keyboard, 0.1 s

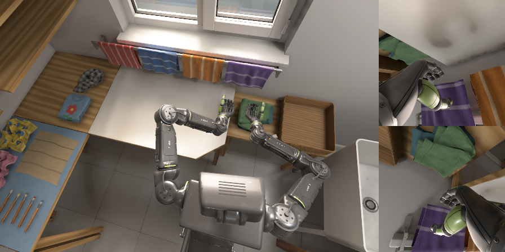R 333 956 523, 31 -25 92, -21 92 32, 60, tips 15 9 124, 21 84 125, 4 85 126, -12 85 122, -27 87 109. L 146 963 572, 18 -23 96, -33 -93 -16, 60, tips 15 -9 124, 21 -84 125, 4 -84 125, -12 -85 122, -28 -87 109. Base. Camera 1887, -6 92 39, 100 7 0

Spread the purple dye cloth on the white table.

R> d1 f2 w6 i2 l3 x1 L> d2 f2 w5 i3 j2
